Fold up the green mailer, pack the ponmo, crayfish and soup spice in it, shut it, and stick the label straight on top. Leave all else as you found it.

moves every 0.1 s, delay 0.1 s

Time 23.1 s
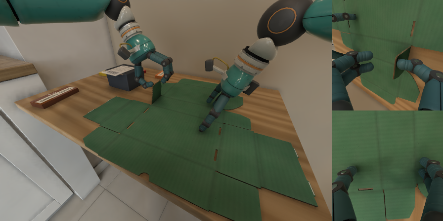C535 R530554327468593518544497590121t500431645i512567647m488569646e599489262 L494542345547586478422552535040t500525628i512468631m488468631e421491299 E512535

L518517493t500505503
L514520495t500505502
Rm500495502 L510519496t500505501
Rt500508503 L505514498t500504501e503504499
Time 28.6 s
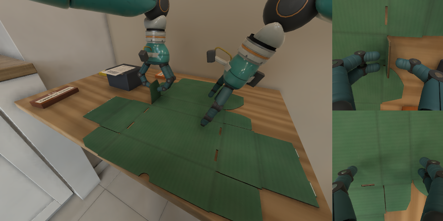C535 R530549327470593520544495590119t500432645i512567647m488568647e601486262 L489549354496599490409500542026t500522630i512479630m488479630e444481302 E512535

hold
R500501500
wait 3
Lt500494500i500505500m500505500
hold
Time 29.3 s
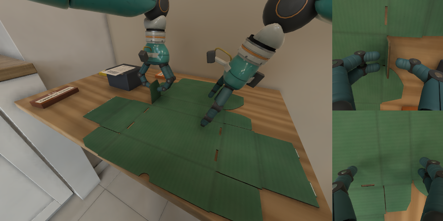C535 R530549327470593520544495590119t500432645i512567647m488568647e601487262 L489549354496599490409500542024t500521630i512480630m488480630e444481302 E512535

Li500505500m500505500
Lt500497500i500505500m500505500
Lt500498500i500505500m500505500
Lt500497500i500505500m500505500
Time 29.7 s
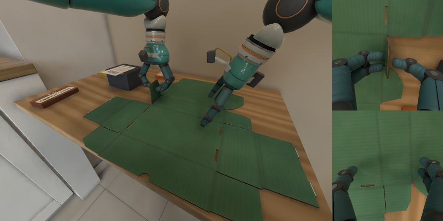C535 R530549326470593520544495590119t500432645i512567647m488568647e601487262 L489549354496599490409500542012t500516630i512487630m488487630e444481302 E512535

Lt500497500i500505500m500505500
Lt500496500i500505500m500505500
Lt500496500i500505500m500505500
Lt500496499i500505500m500505500
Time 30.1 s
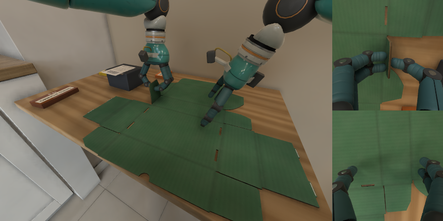C535 R530549326470593520544495590119t500432645i512567647m488568647e601487262 L489549354496599490409500542002t500512630i512492631m488492631e444481302 E512535

Lt500495499
Lt500498498i500502499m500502499
Lt500493494i500505496m500506496
Lt500488491i500510493m500510493
Lt500487491i500510493m500510493
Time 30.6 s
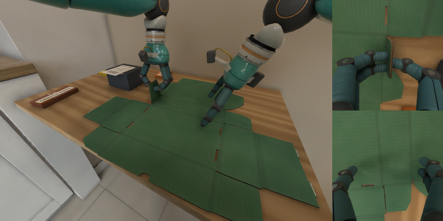C535 R530549326470593520544495590119t500432645i512567647m488568647e601487262 L489549354496599490409500542000t500510629i512494630m488494630e444482302 E512535

Lt500487492i500511494m500511494
hold
hold
Li500511493m500511493
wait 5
R498500498 L498500499
R494500494500501500500 L495500496500501500500
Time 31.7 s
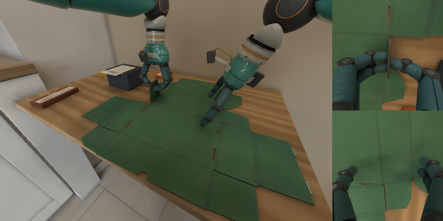C535 R530549326470593520544495590119t500432645i512567647m488568647e601487262 L489549354496599490409500542000t500509629i512494630m488495630e444482302 E512535

R492501492 L493500493
R492500492500501500500 L493500492500501500500
R492500491500501500500 L493500493
R492500491500501500500 L493500493500502500500
